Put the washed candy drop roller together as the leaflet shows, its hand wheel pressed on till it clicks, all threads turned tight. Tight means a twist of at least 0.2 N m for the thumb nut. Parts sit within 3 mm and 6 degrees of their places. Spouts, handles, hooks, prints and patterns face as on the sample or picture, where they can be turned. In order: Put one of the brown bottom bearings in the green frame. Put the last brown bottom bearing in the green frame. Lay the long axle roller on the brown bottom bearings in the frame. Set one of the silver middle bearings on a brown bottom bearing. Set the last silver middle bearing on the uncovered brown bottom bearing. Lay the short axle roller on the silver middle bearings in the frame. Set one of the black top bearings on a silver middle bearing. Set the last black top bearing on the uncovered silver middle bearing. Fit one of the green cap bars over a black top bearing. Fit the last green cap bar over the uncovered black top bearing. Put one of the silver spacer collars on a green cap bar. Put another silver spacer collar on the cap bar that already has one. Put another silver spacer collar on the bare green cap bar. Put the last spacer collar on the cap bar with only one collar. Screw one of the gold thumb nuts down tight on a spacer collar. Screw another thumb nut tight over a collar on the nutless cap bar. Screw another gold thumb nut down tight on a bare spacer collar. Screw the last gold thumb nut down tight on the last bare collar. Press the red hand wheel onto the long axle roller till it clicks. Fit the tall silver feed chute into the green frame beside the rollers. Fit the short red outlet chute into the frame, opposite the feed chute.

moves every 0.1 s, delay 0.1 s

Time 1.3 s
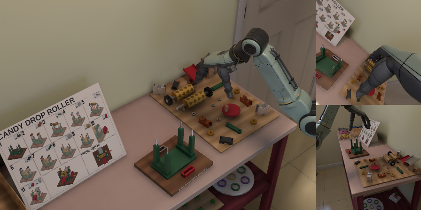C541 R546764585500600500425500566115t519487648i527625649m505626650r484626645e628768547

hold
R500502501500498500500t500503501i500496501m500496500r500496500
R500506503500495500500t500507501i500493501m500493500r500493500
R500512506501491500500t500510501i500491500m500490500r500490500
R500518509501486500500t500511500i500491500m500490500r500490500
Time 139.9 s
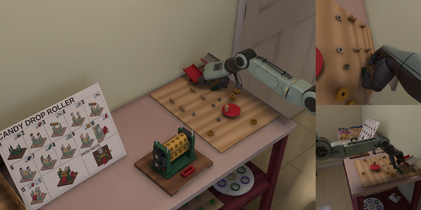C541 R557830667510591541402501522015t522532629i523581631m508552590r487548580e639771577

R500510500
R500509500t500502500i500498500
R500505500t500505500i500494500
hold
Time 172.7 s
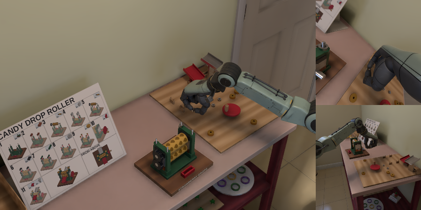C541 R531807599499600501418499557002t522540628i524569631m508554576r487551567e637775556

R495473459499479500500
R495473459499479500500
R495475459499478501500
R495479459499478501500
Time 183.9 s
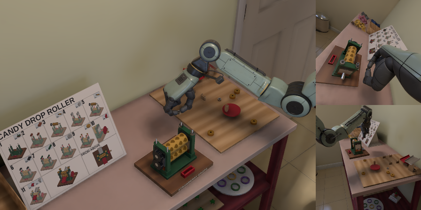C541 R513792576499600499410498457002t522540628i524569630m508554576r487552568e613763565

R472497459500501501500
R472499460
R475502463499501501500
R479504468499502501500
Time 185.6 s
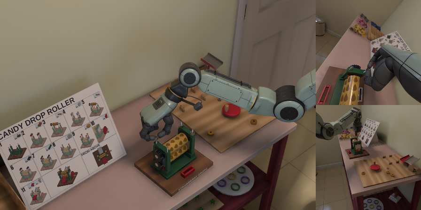C541 R495797550497600498408497460002t522540628i524569630m508554576r487552568e606759555

hold
R500501500
hold
Rt501510496i502488493
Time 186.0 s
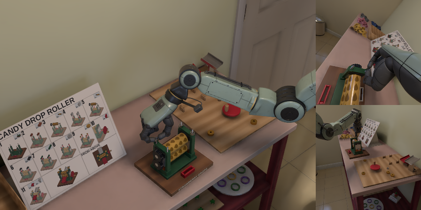C541 R495798550497600498408497460002t522541628i524569630m508554576r487552568e606759555

R500500500
R500503500
R500506500
R500508500
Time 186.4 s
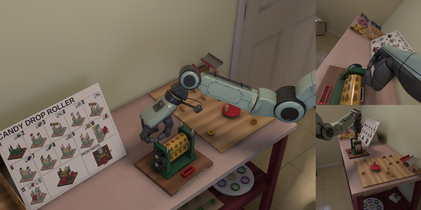C541 R495799550497600498409497460002t522540628i524569630m508554576r487552568e606759555

R500507500
R500504500
hold
hold
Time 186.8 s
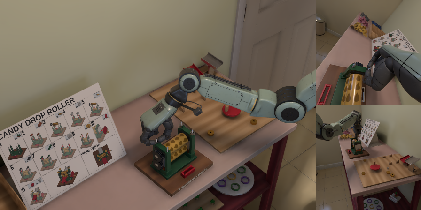C541 R495801550497600498409497460002t522540628i524569630m508554576r487552568e606759555

Rt501508497i502491495
Rt500503499i500497498
Rt500499500i500501500
hold
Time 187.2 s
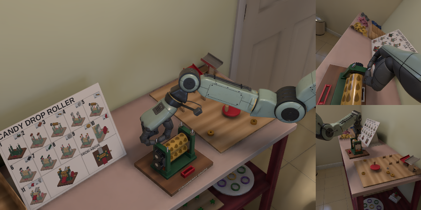C541 R495801550497600498409497460003t522540629i524570630m508554576r487552568e606760555

Rt500499500i500501500
Rt500499500i500501500
Rt500497500i499503500
Rt500494501i499507500m500499504r500498503
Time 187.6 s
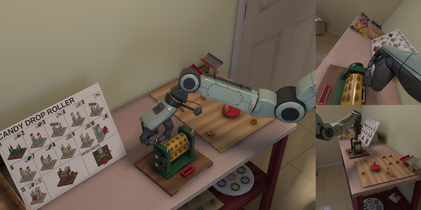C541 R495801550497600498409497460006t522538629i524572631m508554576r487552568e606760555

Rt500496500i499505500m500500507r500499506
Rt501499500m500500507r500499506
R501499500t500501500m500500507r500499507
R501494500m500499506r500498505
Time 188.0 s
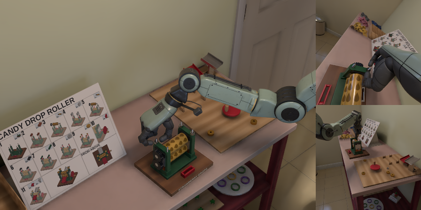C541 R495801550497600498409497460011t522535629i523577631m508554584r487550575e606760555

R500488500t500501500m500499505r500498504
R499485500m500500502r500499502
R500487500m500500501
R500493500m500500501r500500501
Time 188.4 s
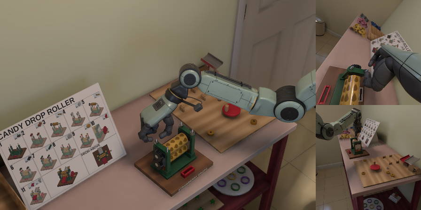C541 R495795550497600498409497460010t522535629i523577631m508553589r487548579e605759555

hold
hold
hold
R500499500
R501494500e499494500
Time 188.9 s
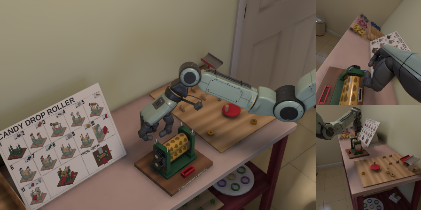C541 R495795550497600498409497460010t522536629i523577631m508553589r487548580e605759555

R501487500e500486500
R500480500e499480500
R500478500e499479500
R500479500e499479500
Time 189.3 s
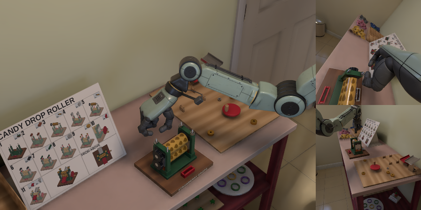C541 R495787550497600498409497460010t522536629i523577631m508553589r487548580e605751555

R500484500e500481500
R500492500
hold
hold
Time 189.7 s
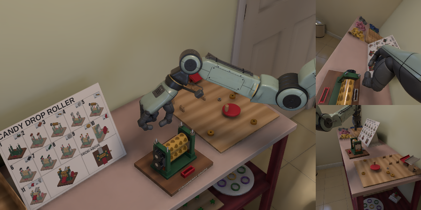C541 R495783550497600498409497460010t522536629i523577631m508553589r487548580e605746555

hold
hold
R505501506500503500500t500499500i500501500
R510504514500507500500
R517508524500512500500
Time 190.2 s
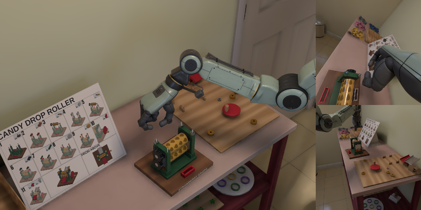C541 R497783552497600499407497463010t522535629i523577631m508553589r487548580e608748555

R522510532500517500500
R526512537500520499500
R528513539500521499500
R528515540501521499500
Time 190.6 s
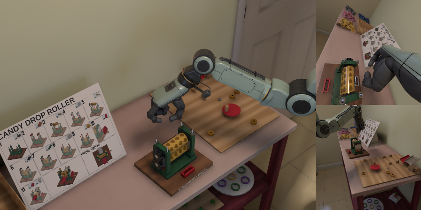C541 R507788567497600499401497489011t522535629i523578631m508553589r487548580e620756557

R528516540501521499500
R527516539501521500500
R527516540501521500500
R528517540500521499500
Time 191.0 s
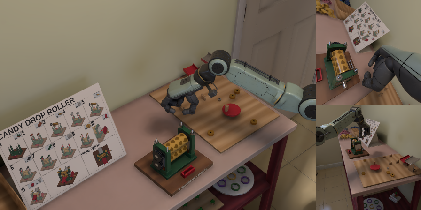C541 R519795585497600500402497522011t522535629i523578631m508553589r487548580e631761557

R528517539500521499500
R527517539501521499500
R527517540501522499500
R527517539501522499500
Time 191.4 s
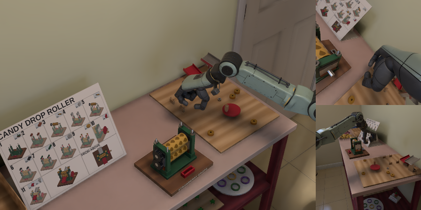C541 R532802603498600500415499552011t522535629i523578631m508553589r487548580e639763558

R527517539501521499500
R528516540501521499500
R528516540500521499500
R528516540500522500500
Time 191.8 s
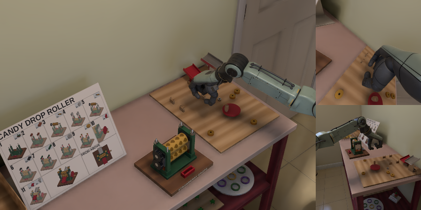C541 R544810620499600500436499577011t522535629i523578631m508553589r487548580e642764559

R527516540501522499500
R527518539501521499500
R526520539500520499500
R524522536500519499500
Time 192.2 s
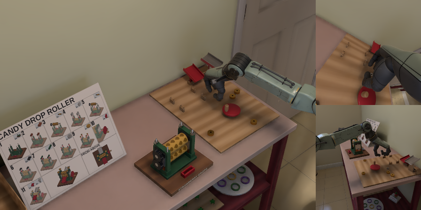C541 R557817638500600500465500594011t522535629i523578631m508553589r487548580e642763563

R520522530501516500500
R513520518501510500500
R505516508
R501509502501501499500
